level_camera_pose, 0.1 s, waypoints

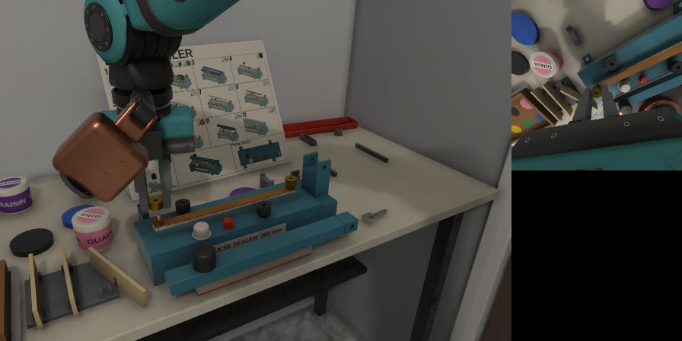R -134 277 467, 0 100 0, 97 0 23, 18. Camera 379, 0 45 89, 100 0 0
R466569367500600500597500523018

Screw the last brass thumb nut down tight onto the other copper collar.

R467570366500600500588500548000
